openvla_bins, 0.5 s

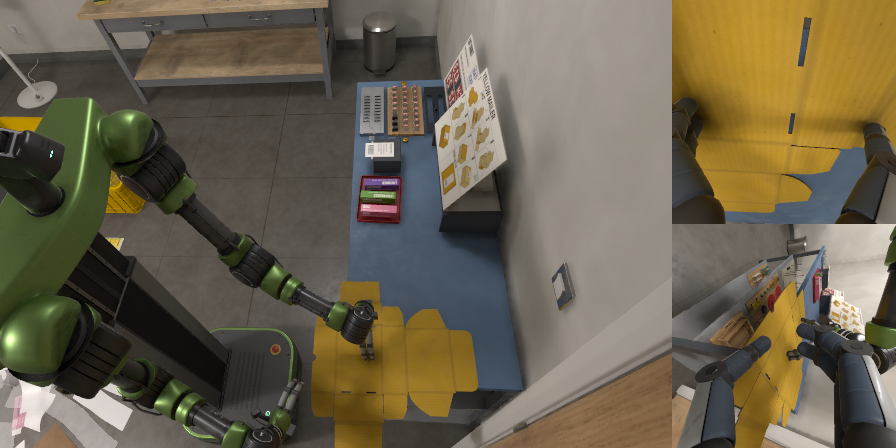R -111 480 1232, 36 -54 76, 5 -80 -60, 28, tips 0 -23 145, 12 22 147, -12 22 147. L 108 342 1383, 21 54 81, 5 -84 54, 126, tips 0 94 133, 12 -92 134, -12 -92 135. Base. Camera 2155, -9 -54 -83

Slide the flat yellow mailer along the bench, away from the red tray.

128 128 128 128 128 128 56 128 128 128 128 128 128 128 128 128 125 126 114 128 129 131 255 128 128 128 128 128 128 128 128 128 128 128 128
